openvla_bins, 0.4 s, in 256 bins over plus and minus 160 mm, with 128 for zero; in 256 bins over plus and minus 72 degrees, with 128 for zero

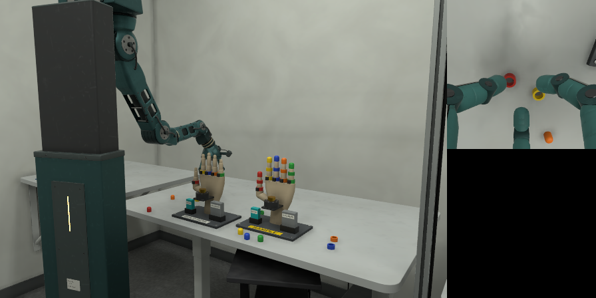R -54 138 1645, 1 100 7, -85 4 -52, 37, tips 0 -28 153, 23 14 153, -23 13 152. Base. Camera 459, 0 -99 -14

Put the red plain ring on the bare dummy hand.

115 156 150 132 119 127 64 128 128 128 128 128 128 128 128 128 128 128 128
